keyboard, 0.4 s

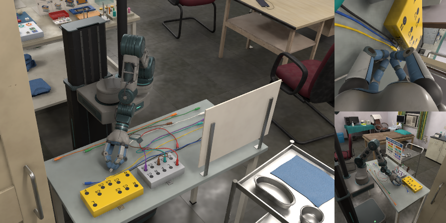R -184 1257 1272, -19 64 -74, -80 -54 -27, 8, tips 0 -17 157, 12 0 155, 0 11 155, -18 0 156. Base. Camera 1289, 3 60 80, 100 -5 0

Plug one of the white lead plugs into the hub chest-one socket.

> r16 x8
